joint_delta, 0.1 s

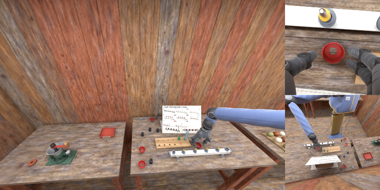R joints 88 79 -119 100 -60 -6 30, 557 -672 46, 0 0 -100, 18 98 0, 67, tips 0 -46 177, 15 44 178, -15 44 178. Torso joints 891. Base. Camera 143 -32 882, 85 -20 -50, -23 -97 -1

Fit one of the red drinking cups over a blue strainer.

R485494498492517498497491t500505500i500495500m500495500
